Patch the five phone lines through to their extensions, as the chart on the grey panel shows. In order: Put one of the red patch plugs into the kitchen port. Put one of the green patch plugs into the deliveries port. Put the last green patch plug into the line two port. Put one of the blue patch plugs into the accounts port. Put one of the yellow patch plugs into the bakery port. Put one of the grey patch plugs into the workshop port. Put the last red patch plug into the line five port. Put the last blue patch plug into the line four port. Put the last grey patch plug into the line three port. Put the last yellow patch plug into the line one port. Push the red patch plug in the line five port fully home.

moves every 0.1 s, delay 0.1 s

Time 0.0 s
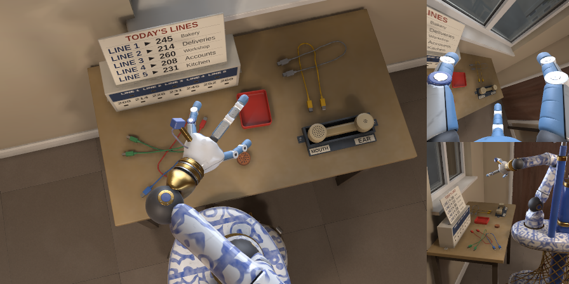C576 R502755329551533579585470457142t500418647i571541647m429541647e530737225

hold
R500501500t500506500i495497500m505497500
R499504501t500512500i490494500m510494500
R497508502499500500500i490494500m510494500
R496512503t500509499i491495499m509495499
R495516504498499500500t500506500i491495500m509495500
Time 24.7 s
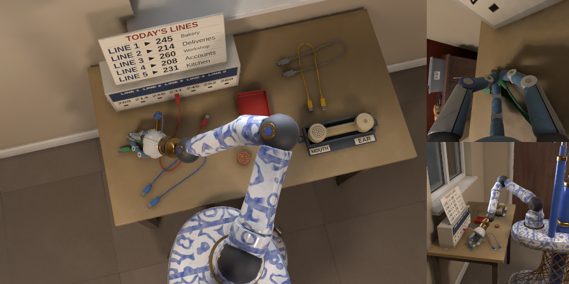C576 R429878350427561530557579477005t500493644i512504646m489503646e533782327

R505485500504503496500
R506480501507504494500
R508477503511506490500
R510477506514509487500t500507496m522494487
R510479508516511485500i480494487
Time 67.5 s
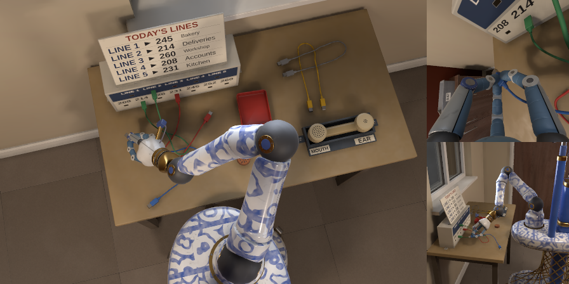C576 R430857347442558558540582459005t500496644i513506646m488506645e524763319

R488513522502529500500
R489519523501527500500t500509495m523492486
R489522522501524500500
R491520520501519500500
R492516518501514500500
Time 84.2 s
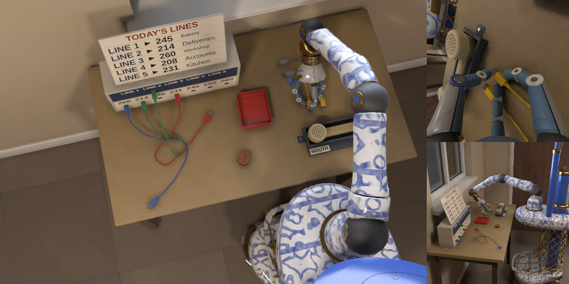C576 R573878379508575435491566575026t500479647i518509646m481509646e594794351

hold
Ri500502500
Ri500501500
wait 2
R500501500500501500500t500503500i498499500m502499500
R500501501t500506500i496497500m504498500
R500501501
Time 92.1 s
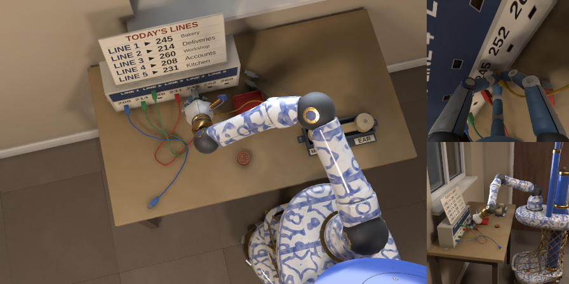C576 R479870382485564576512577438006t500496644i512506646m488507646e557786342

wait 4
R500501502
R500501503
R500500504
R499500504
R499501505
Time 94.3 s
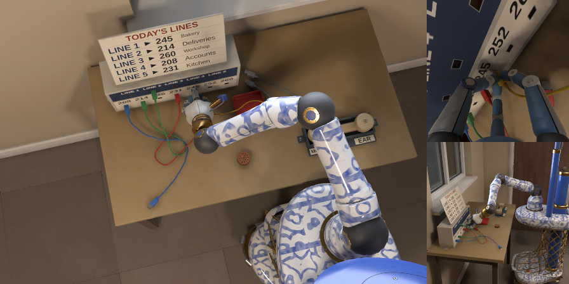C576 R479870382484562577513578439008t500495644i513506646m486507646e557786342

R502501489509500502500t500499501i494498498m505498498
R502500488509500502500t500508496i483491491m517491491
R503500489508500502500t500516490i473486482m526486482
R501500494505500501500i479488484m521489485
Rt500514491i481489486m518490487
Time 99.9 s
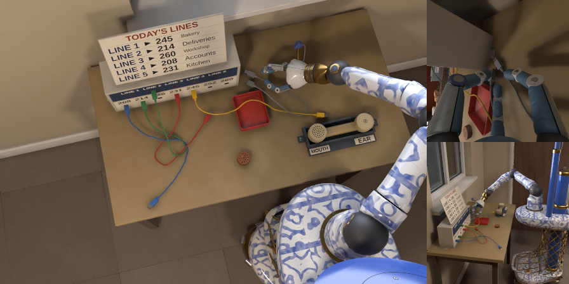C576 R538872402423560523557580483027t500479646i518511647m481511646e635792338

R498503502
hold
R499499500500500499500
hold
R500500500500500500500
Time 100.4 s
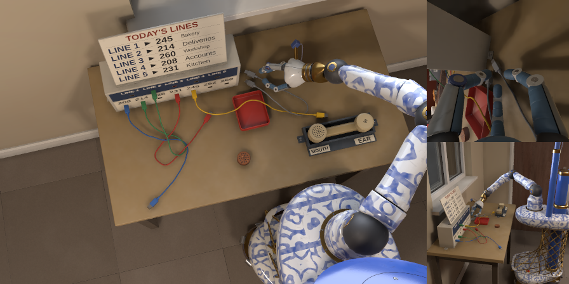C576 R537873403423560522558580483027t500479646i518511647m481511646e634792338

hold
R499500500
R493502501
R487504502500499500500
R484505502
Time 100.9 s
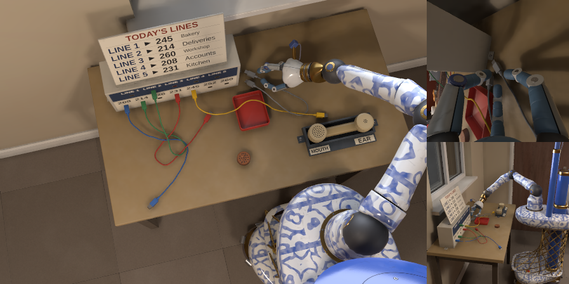C576 R534874403423560522558580484027t500479646i518511647m481511646e632793340

R484505501500499500500
R490503500
hold
hold
hold
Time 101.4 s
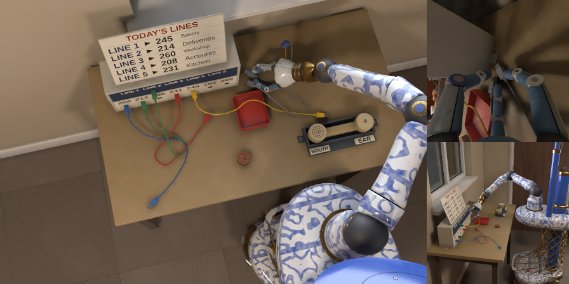C576 R530875404423560521558580484027t500479646i518511647m481511646e628795342

R500500500
R500501500
R500502500
R499503500
R499504500
R499504500
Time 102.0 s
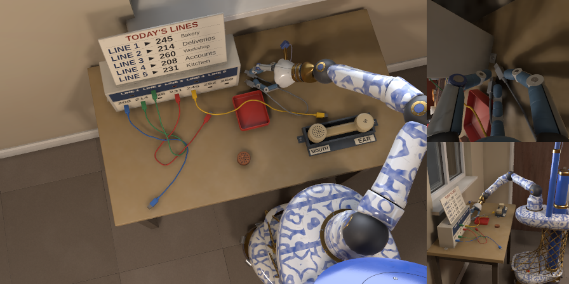C576 R529877404423560521558580484027t500479646i518511647m481511646e628796342

R498503500
R499503501
R500503501
R500500500
hold
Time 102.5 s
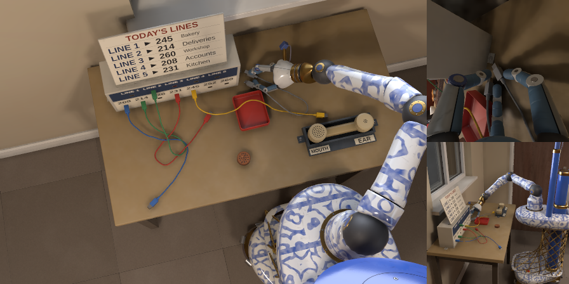C576 R529878404423560521558580484026t500479646i518510646m481509646e628797343

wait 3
Rm501502500
hold
R498499501m501502500
R495499503i499500500m501501501
R494500503500501500500t500504500i496498500m503498500
R494501502
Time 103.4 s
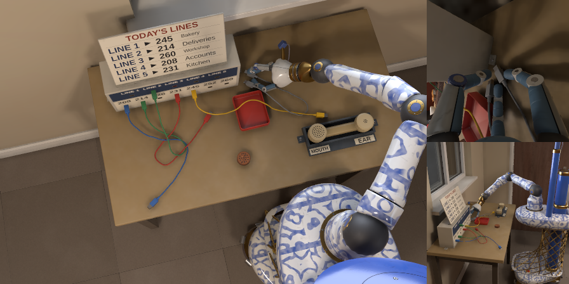C576 R527878405423560522558580484025t500479646i517510647m483510647e626797344

R496501501i496497500m504497500
R499502501t500504500i496497500m504498500
Rt500504500i496497500m504498500
R500501500i500501500m499501500
Rt500504501m499502500
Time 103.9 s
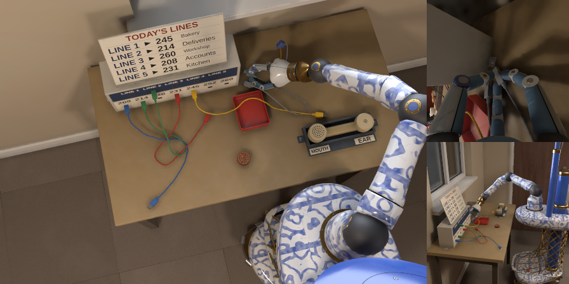C576 R526878405423560522558580484015t500486646i514507647m485507647e625797344

Rt500504500
R500501500t500504500
Rt500505500
Rt500505500
Rt500505500
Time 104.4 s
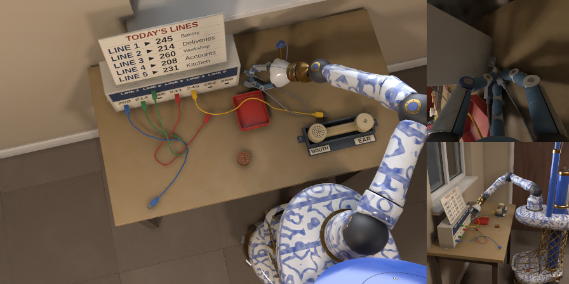C576 R526879405423560522558580484011t500492647i515507647m485507646e625797344

Rt500501499i497500499m502501499
Rt500507495i489495494m511496495
Rt500512492i481491489m518491490
Rt500515490i478489486m521489487
Rt500513492i479490487m520490488
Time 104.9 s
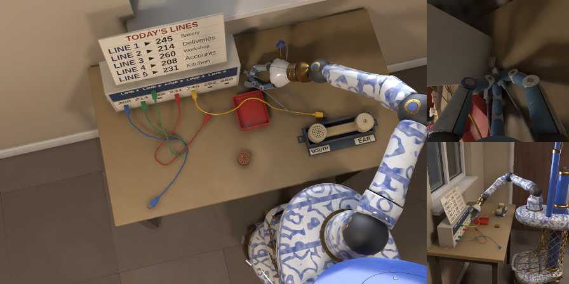C576 R526879405423560522558580484006t500495645i513505645m487505645e625797344

hold
hold
R501496499
R502491499500501500500t500512493
R503484498
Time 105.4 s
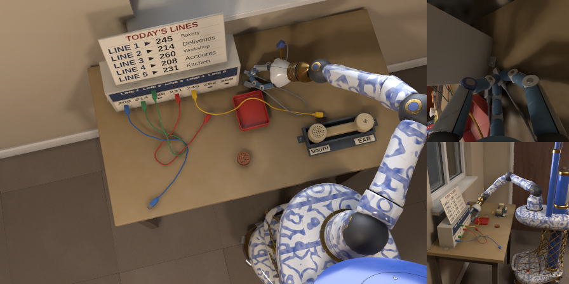C576 R527877405423560522558580483005t500496644i513505645m487505645e626796344

R504478496500502500500
R504474492500504500500
R503472488500505501500
R500472480500508501500
R497473473500511501500
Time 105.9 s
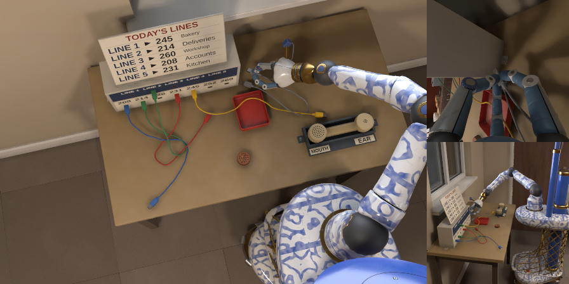C576 R528863399425559530555580478005t500496644i513505645m487505645e629782337

R494478467500515501500
R490482465501517501500
R487488467501519501500t500511494i479491487m520492488e485475492
R485493470501521501500e474481501
R483498474501523502500e464489509
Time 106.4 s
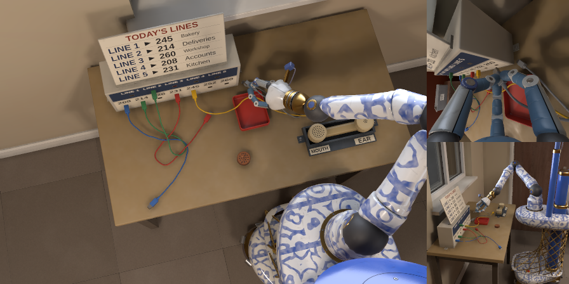C576 R523854382439558554543582462005t500496644i513505645m487506645e623767331

R482502479501524502500e454498517
R480508486501525501500e446509524
R478515492501524500500
R478522499501522500500t500510494i478492487
R479525506501519500500
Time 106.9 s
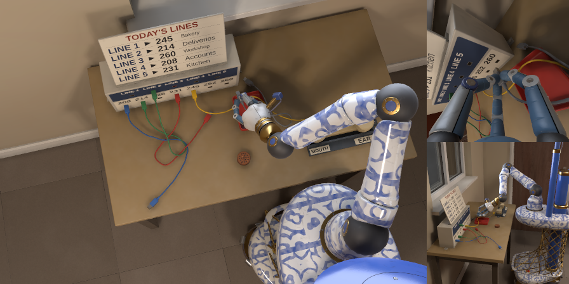C576 R513860376468555577521583449005t500496644i513505645m488506645e595774344

R482523511501515500500
R487519514501511500500
R492513512501507500500
R495508509500503500500
hold
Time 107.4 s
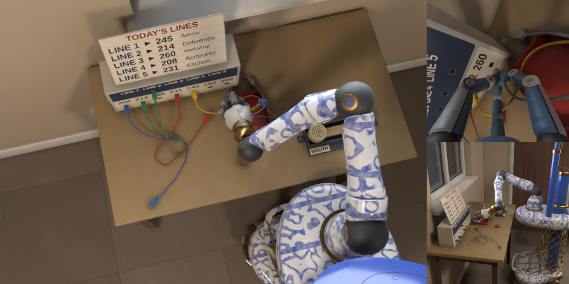C576 R507869382482555582512584447005t500496644i513505645m488506645e581785348

hold
hold
R500500502i477492486m520491487
R500500504500498500500
R499500504500496500500
R500500504501496500500
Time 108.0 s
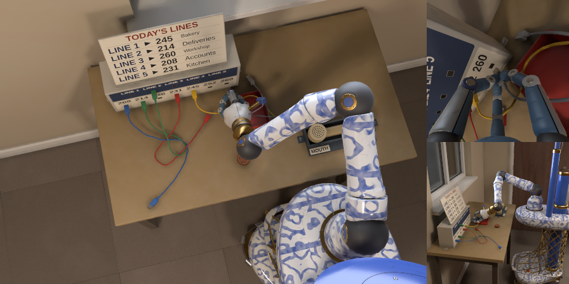C576 R507870383480555581513584447005t500496644i513506645m488506645e582785348

R500500504500496501500
R499500505500496501500
R499500505t500509495
R499500505500499500500
R499499505
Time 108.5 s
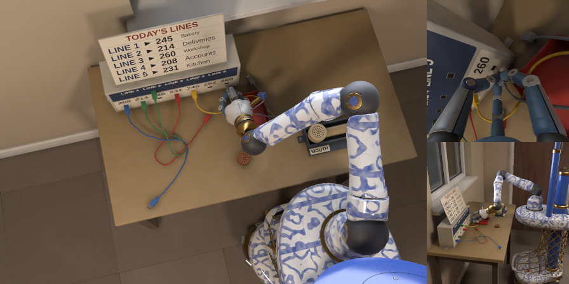C576 R507870386475554580516584448005t500496644i513506645m488506645e585785349

R499499505
R499499505
R499500505i476493486m521491487
R499500505
R499500505
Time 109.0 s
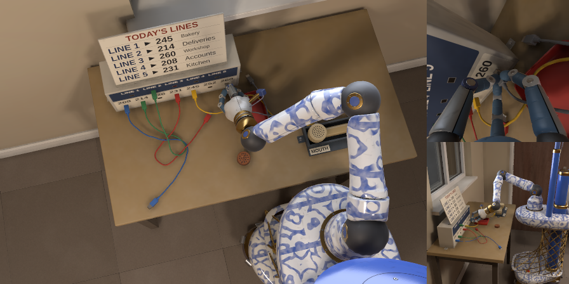C576 R506870388475554580516584448005t500496644i513506645m488506645e585785349

R499500505
R499500506
R499500507
R500500500
Rt500507496
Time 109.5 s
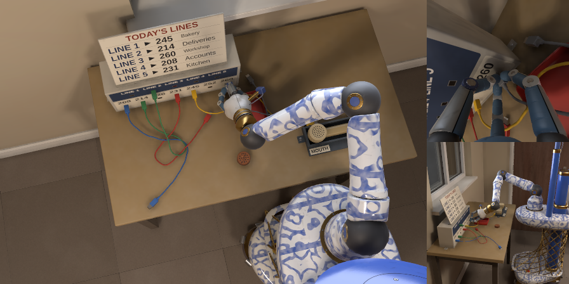C576 R506869389475554580516584448005t500497644i512506646m487506645e585785349

hold
hold
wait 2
R500500501
R500500503
R499500504i476492485m522492487
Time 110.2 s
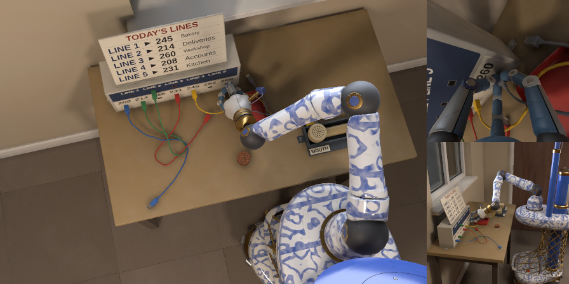C576 R506870389475554580516584448005t500496644i513506646m487506645e585785349

R499500505
hold
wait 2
R500500501t500503498i487496493m512495494
R501500498t500499500i499500500m501500500
R501500497i501501500m499500500
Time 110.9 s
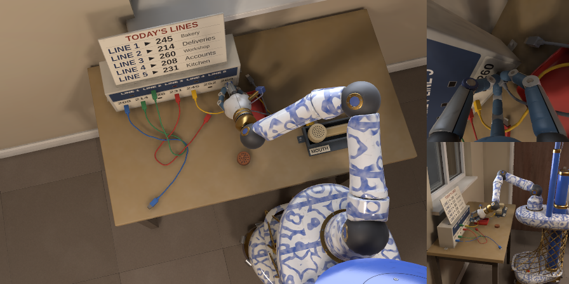C576 R506869390475554580516584448006t500496644i513506646m487506645e585785349

R501500497t500499500i501501500m499501500
R501499495t500499499i501502499m499501499
R502498494t500498499i502502499m499502499
R501498496t500487501i507505500m493506500
Rt500486502m493505501
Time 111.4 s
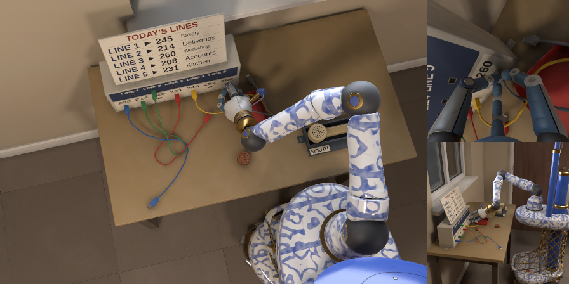C576 R506869387475554580516584448012t500493644i516508645m485508645e585784348

Rt500488502i504503501m495504501
Ri499501501m499501501
R500499499i498499501m502499501
R501497496t500499500i498499500
R501494493498501499500
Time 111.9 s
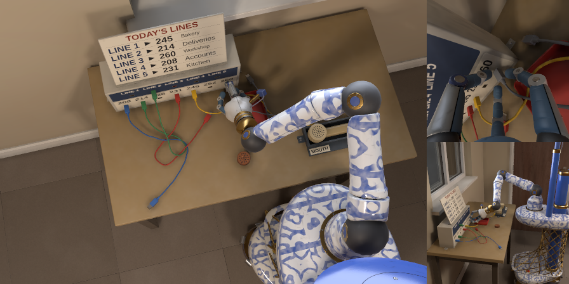C576 R506869387475554580516584448028t500479646i519511647m480512646e585783348

R500490490496503498500
R498485486494505498500
R493479483491509498500
R488475481488512497500
R481478478486516498500
